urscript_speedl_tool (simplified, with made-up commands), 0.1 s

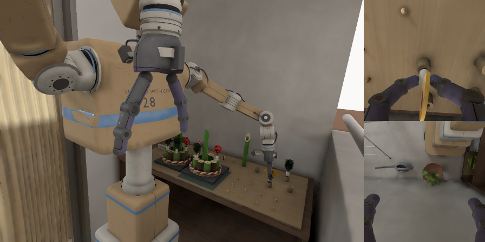R -34 95 310, 0 100 0, 59 0 81, 126, tips 0 -74 146, 0 74 147. L 486 492 929, 19 98 -9, 44 0 90, 11, tips 0 14 145, 0 -14 146. Base. Camera 560, 1 23 97, 100 -5 0

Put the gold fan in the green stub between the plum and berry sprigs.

right: speedl(in_tool([0.000, 0.000, 0.000, 0.00, 0.00, 0.00]), a=5)
right: rq_move(0)
right: set_thumb([0.000, 0.000, 0.000])
right: set_index([0.000, 0.000, 0.000])
left: speedl(in_tool([-0.025, 0.001, -0.083, 0.00, 0.00, 0.00]), a=5)
left: rq_move(255)
left: set_thumb([0.000, 0.000, 0.000])
left: set_index([0.000, 0.000, 0.000])
set_base([0.000, 0.000, 0.00])
